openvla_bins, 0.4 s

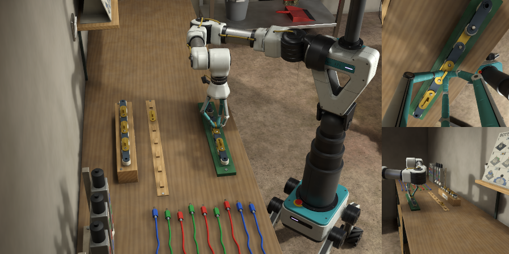R 101 -6 1848, 0 79 61, 99 -10 13, 1, tips 0 -11 198, 4 3 198, -4 3 198. Base. Camera 1185, 0 -79 -61

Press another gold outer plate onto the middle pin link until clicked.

129 138 136 128 128 128 14 128 128 128 128 128 128 128 128 128 128 128 128
